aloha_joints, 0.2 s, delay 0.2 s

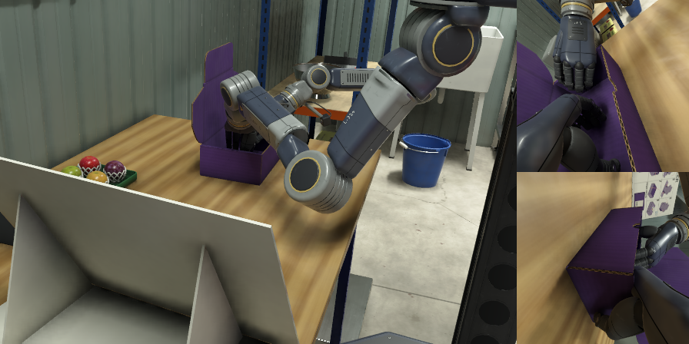R joints 66 46 -96 96 69 -38 -89, 523 -121 806, 71 4 -71, -7 100 -1, 6, tips 13 37 124, 20 58 124, 4 58 124, -12 58 122, -28 58 109. L joints 28 38 -61 86 54 -73 -39, 480 17 797, 5 1 -100, -28 96 -1, 59, tips 14 -9 124, 21 -84 125, 4 -84 125, -13 -85 122, -27 -87 109. Torso joints 538. Base. Camera 31 1141 1280, 32 -87 -38, -93 -37 6
[0.485, 0.658, -1.065, 1.506, 0.941, -1.267, -0.677, 0.62, 0.014, -0.009, 0.124, 0.021, -0.084, 0.125, 0.004, -0.084, 0.125, -0.013, -0.085, 0.122, -0.027, -0.087, 0.109, 1.151, 0.795, -1.674, 1.676, 1.208, -0.669, -1.552, 0.06, 0.013, 0.037, 0.124, 0.020, 0.058, 0.124, 0.004, 0.058, 0.124, -0.012, 0.058, 0.122, -0.028, 0.058, 0.109, 0.538, 0.000, 0.000, 0.000]

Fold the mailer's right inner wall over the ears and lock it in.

[0.480, 0.651, -1.071, 1.473, 0.936, -1.252, -0.695, 0.61, 0.015, -0.009, 0.124, 0.021, -0.084, 0.125, 0.004, -0.084, 0.125, -0.013, -0.085, 0.122, -0.027, -0.086, 0.109, 1.147, 0.750, -1.704, 1.575, 1.291, -0.607, -1.713, 0.00, 0.015, 0.048, 0.120, 0.020, 0.055, 0.123, 0.004, 0.056, 0.123, -0.012, 0.057, 0.121, -0.027, 0.058, 0.109, 0.537, 0.000, 0.000, 0.000]
